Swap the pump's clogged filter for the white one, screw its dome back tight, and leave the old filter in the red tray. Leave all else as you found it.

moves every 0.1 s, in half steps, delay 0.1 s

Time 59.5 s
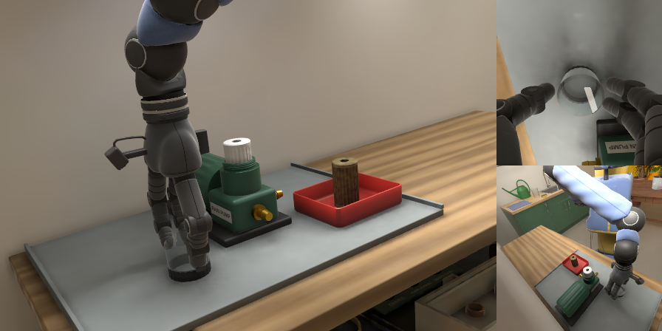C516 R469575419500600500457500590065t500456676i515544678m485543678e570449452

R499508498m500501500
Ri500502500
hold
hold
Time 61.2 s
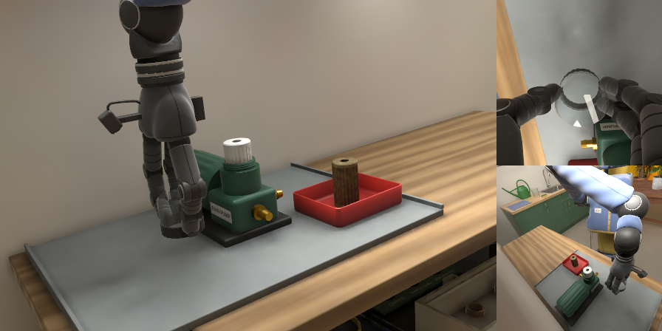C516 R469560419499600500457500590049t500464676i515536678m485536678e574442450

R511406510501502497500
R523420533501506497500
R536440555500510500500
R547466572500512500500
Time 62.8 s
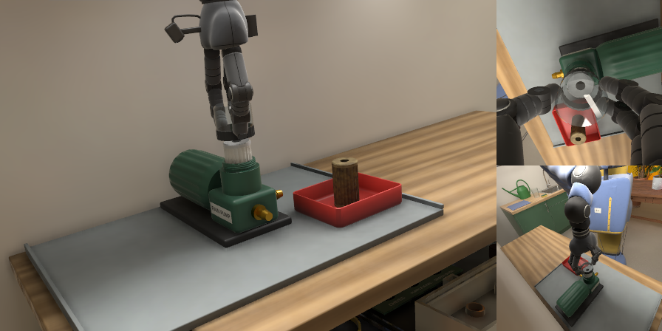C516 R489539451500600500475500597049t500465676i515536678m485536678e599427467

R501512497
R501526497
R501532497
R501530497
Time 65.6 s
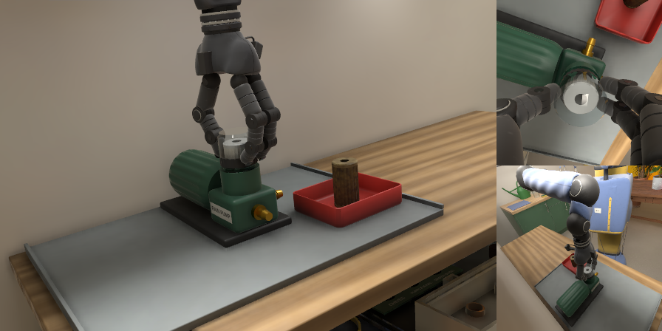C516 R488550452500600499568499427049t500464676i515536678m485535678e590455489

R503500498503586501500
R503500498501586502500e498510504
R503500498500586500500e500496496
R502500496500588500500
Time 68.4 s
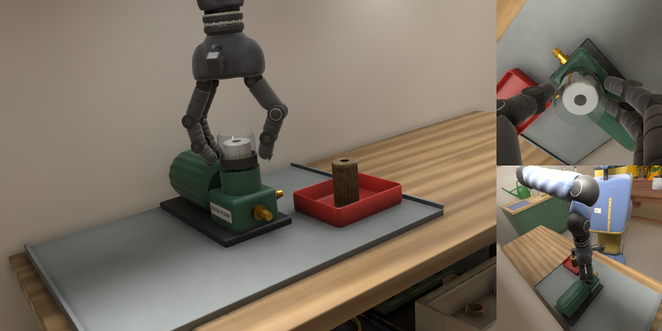C516 R489551452500600500402500519064t500456676i515543678m485543678e592453488

R501496497500404500500
R501496497500404500500
R501498497500402500500e502474477
R500496496501400502500
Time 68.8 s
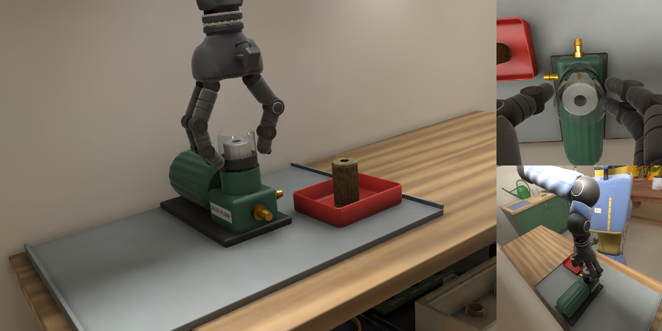C516 R489551452500600499415500448066t500455676i515543678m485543678e593447485

R500496496501398502500
R501498497500400500500e504472472
R499498498500402500500
R501494497500400500500
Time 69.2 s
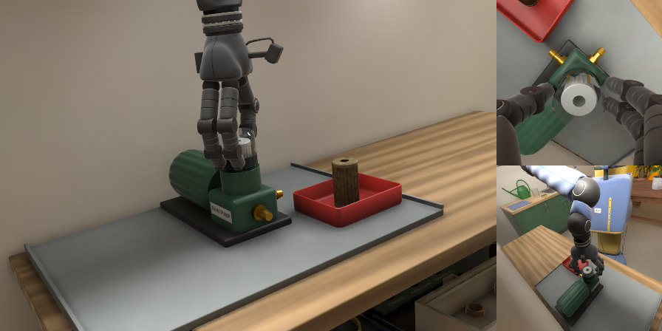C516 R489551452500600500476500403066t500455676i515543678m485543678e595440479

R502496499500398500500e504472469
R501496497501396502500
R501498494501396502500
R501498497500394500500e504470460
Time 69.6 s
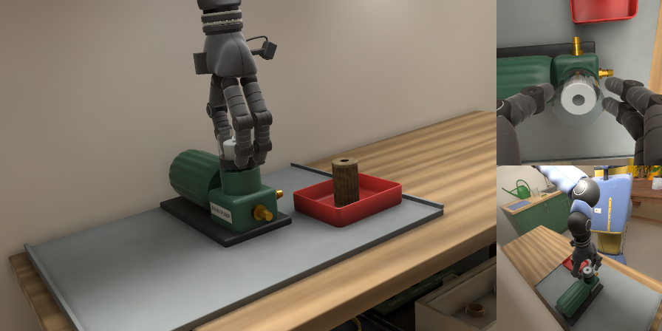C516 R489550451500600500552500414066t500455676i515543678m485543678e596433471

R499496498500396500500
R500496496500396500500
R501496497500396500500
R501498497501396502500e503474456
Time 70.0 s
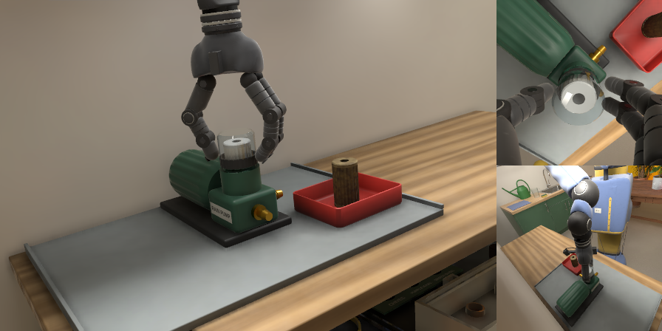C516 R489550451501600500598499478066t500455676i515543678m485543678e598426462

R501496497500396500500
R501496497500394500500
R499498498498394501500
R501498497498398501500
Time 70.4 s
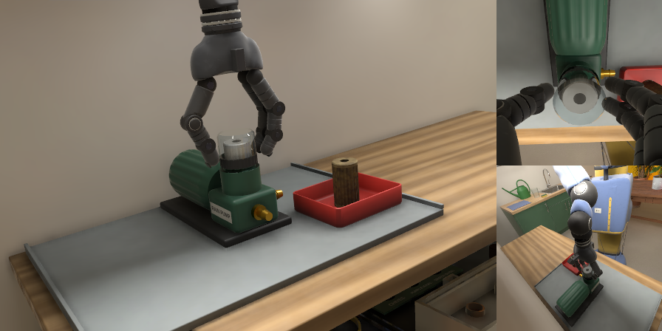C516 R489550451500600500583499556066t500455676i515543678m485543678e599420451

R502496499500402500500
R501496497500404500500e495496484
R501496497500406500500e497504507
R502498499500410500500e496506509
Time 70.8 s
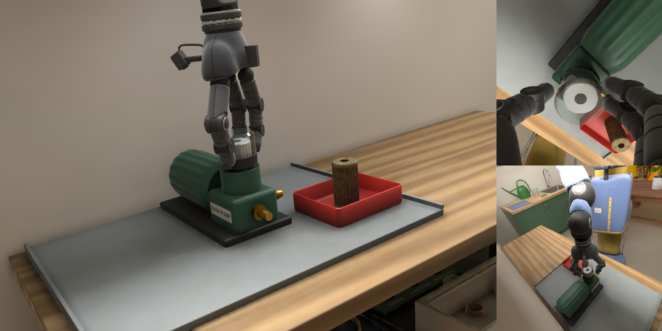C516 R489550451500600500522500597066t500455676i515543678m485543678e599416444

R501498497500440500500
hold
hold
R501498497
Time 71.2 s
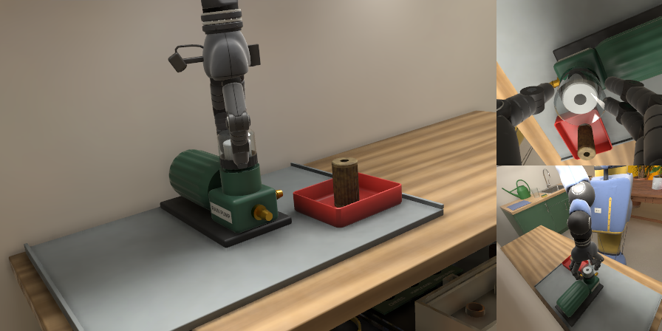C516 R489550451500600500487500599066t500455676i515543678m485543678e599416444

Rt500503501i500496500m500497500
Rt500505501i500495500m500495500e494510513
R501500497t500505500i500495500
Rt500505500i500495500m500495500
Rt500505500i500495500m500495500
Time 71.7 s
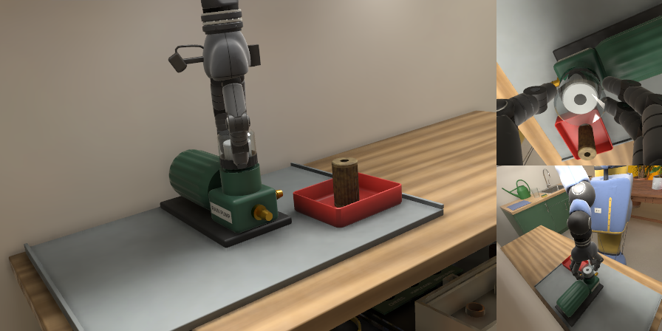C516 R489550451500600500488500599058t500459677i515539678m485540678e599417446

R502498496t500501500i500495500m500495500
Rt500501500i500499500m500499500e495508510
R501498497500514500500t500512497i500491498m500492498e493516528
R501498497500532500500t500524493i500482495m500483496e493524546
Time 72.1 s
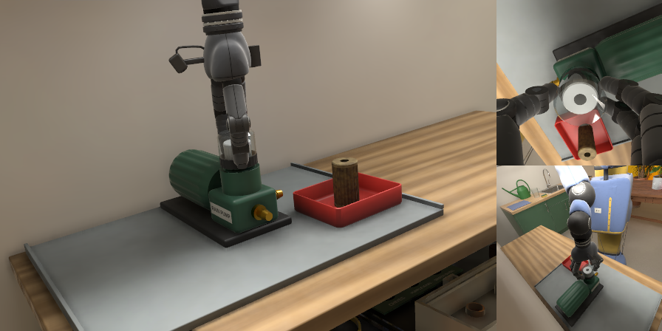C516 R489550451500600500488500599054t500460677i515537679m485537678e599417446

R501498497500558500500t500533488i500474492m500475493e492532559
R501498497500582500500
R501496497500590500500t500533488i500474492m500475493
R502496496500586500500m500476493e492522529
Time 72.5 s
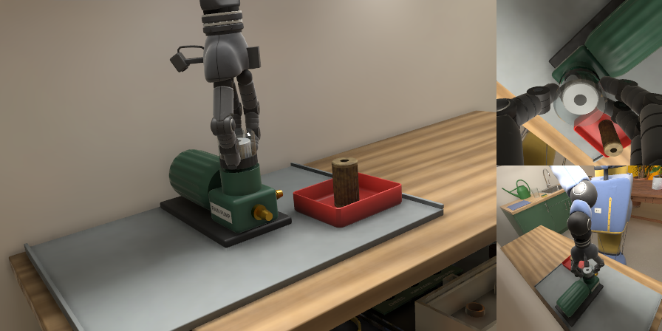C516 R489550451500600500529500596049t500463676i515535678m485535678e599422458

R502496496500584500500i500474493
R502496496500592500500
R503496498500600500500
R503496498500602500500e487534536
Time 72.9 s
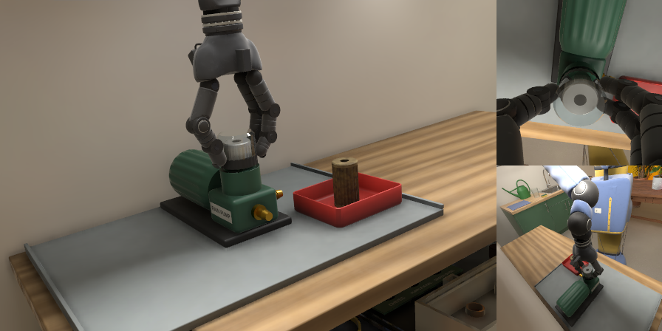C516 R489551451500600500583500556049t500463676i515535678m485535678e598427465

R503496498500600500500
R504496495500600500500
R505496497500602500500
R505496497500602500500e486534527
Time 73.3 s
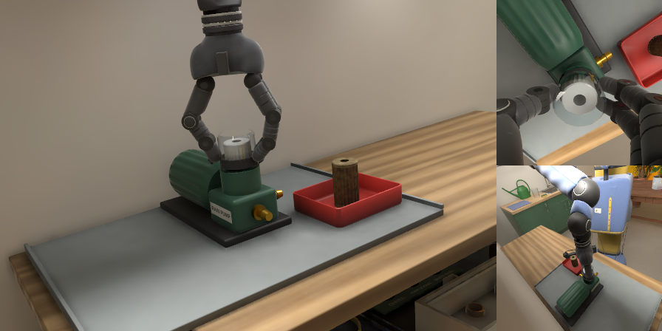C516 R489551452500600500598500481049t500462676i515534678m485534677e596434474

R504496495500602500500
R504496495500600500500
R505496497500600500500e486534523
R505496497500600500500
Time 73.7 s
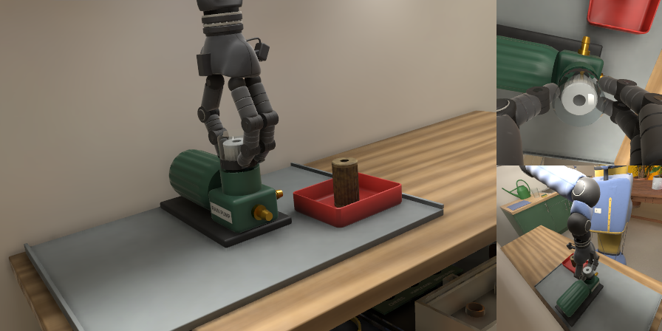C516 R489551452500600500556500417049t500462676i515534678m485534677e595442481

R504496495500598500500
R504496495499596498500e486530516
R504496495499596498500
R504496495502596499500
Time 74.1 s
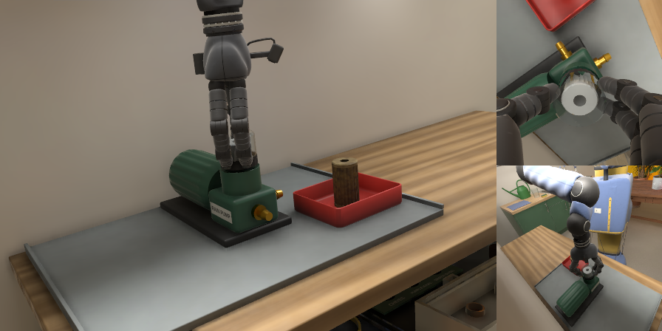C516 R489551452500600499484499401049t500463676i515535678m485534678e593448486

R504496495502596499500
R504496495500596500500e490526511
R504496495500596500500
R504494495500592500500e494498494
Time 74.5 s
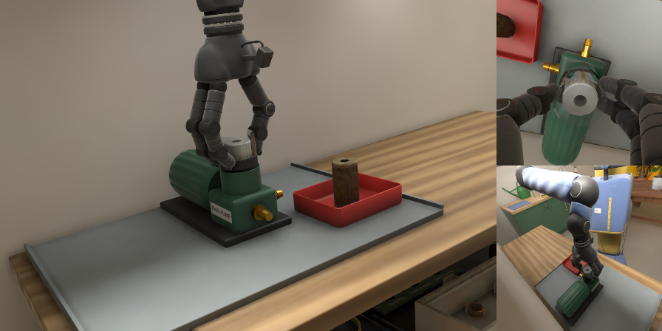C516 R489551452500600500422499438049t500463676i515535678m485535678e592454489

R502496496500588500500e496490490
R501496494502584499500
R502494496499584498500e490510499
R501496497499576498500
